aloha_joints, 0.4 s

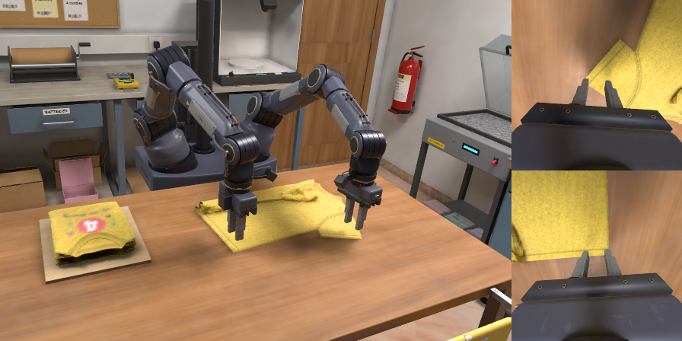R joints -12 49 -4 71 -18 65 -77, 581 -139 45, 0 0 -100, 100 8 0, 29. L joints -4 59 3 48 -23 76 -69, 648 178 45, 0 0 -100, -99 -16 0, 30. Torso joints 502. Base. Camera 1470 -568 672, -80 43 -42, 44 90 7
[-0.077, 1.028, 0.047, 0.840, -0.403, 1.333, -1.202, 0.27, -0.215, 0.852, -0.073, 1.234, -0.320, 1.134, -1.341, 0.26, 0.502, 0.000, 0.000, 0.000]

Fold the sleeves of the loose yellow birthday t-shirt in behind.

[-0.069, 1.052, 0.060, 0.804, -0.413, 1.344, -1.279, 0.25, -0.212, 0.866, -0.073, 1.217, -0.320, 1.136, -1.345, 0.26, 0.502, 0.000, 0.000, 0.000]
